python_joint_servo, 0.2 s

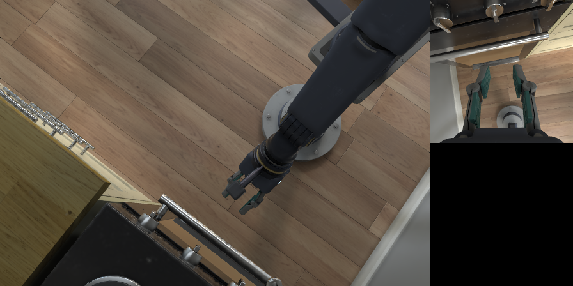R joints -3 16 5 139 5 -11 0, 508 54 994, 59 8 -80, 6 -100 -6, 36. Camera 554 46 1764, -11 -14 -98, -75 66 -1
arm.servo_j([-0.049, 0.271, 0.091, 2.425, 0.091, -0.193, -0.002])
arm.gripper.move(0.036)

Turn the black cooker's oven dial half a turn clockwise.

arm.servo_j([0.054, 0.407, 0.108, 2.446, -0.008, -0.506, -0.003])
